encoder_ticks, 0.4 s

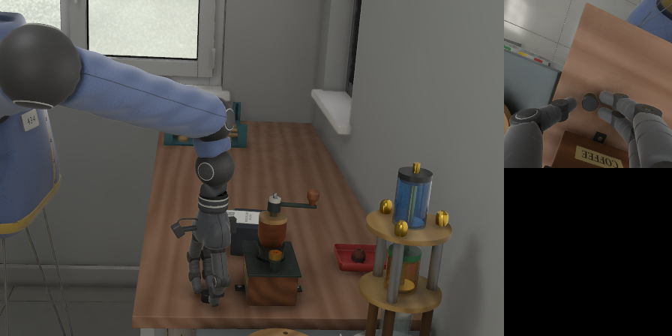R joints 125 54 -132 125 -69 9 40, 611 -354 27, 0 0 -100, -42 91 0, 38, tips 0 -31 176, 15 29 178, -15 29 178. Torso joints 531. Base. Camera 703 -1702 737, -1 95 -31, 100 3 6
3468,2666,543,3469,1264,2147,2500,38,0,-31,176,15,29,178,-15,29,178,531,0,0,2048

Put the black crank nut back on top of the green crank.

3459,2671,553,3470,1260,2141,2499,37,0,-31,176,15,29,178,-15,30,178,531,0,0,2048
